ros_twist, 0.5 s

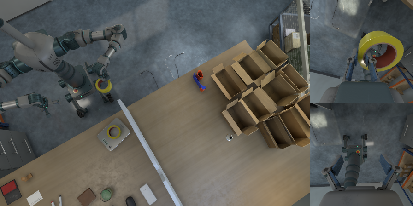R 388 -113 186, 0 -1 -100, 0 -100 1, 96. L 386 315 187, -1 0 -100, 43 -90 -1, 18. Base. Camera 983 402 1536, -20 10 -98, 48 88 0

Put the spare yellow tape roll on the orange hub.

right_twist: {linear: {x: 0.000, y: 0.001, z: 0.000}, angular: {x: 0.00, y: 0.00, z: 0.00}}
right_gripper: {position: 0.096}
left_twist: {linear: {x: 0.000, y: 0.001, z: 0.000}, angular: {x: 0.00, y: 0.00, z: 0.00}}
left_gripper: {position: 0.000}
cmd_vel: {linear: {x: 0.067, y: 0.281}, angular: {z: -0.022}}
